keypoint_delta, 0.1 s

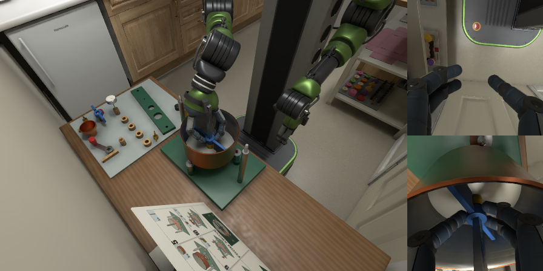R -7 509 379, 14 94 -31, 93 -2 37, 20, tips 0 -19 145, 12 17 146, -12 18 146. L 295 702 518, 0 100 0, 72 0 69, 36, tips 0 27 146, 12 -26 147, -12 -26 147. Base. Camera 1429, -3 80 60, 100 4 0

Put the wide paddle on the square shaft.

R500500500514499505486500494t500502499i500499499m500498499 L500500500503500503496500497t500501500i500500500m500500500 B500500500
